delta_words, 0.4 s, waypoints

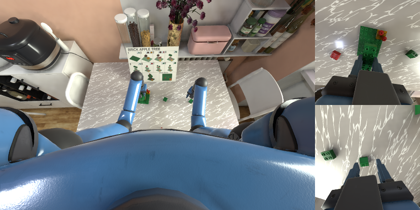R 278 793 388, -1 100 0, -76 -1 65, 52. L -129 758 409, -1 100 0, 100 1 -8, 31. Base. Camera 857, 0 92 38, 100 0 0

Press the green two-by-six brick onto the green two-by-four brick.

R right 18 down 13 near 1 cw 2 L right 5 down 9 away 3 cw 1 close 30 B500500500
